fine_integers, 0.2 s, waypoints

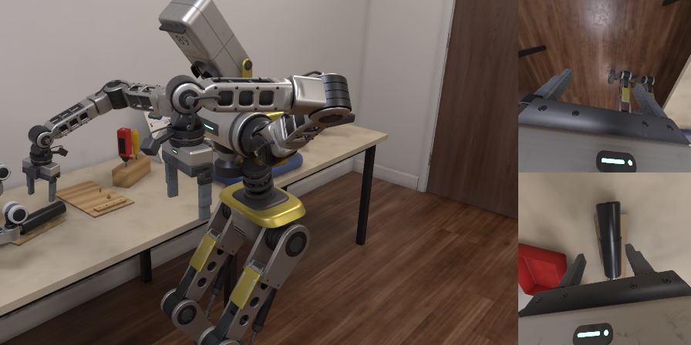R 438 -517 771, 8 -13 -99, -56 82 -15, 72. L 388 382 1085, 0 0 -100, 0 -100 0, 110. Base. Camera 844 1203 1528, -56 -74 -38, -80 60 2
43820,-51662,77076,-9089,29596,-2319,7173,38800,38237,108548,-31412,-29,-15,11000,0,0,0

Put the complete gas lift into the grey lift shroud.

46392,-51245,76674,-7621,29910,-2528,7173,38795,38235,108595,-31415,-26,-16,11000,3,-2,3
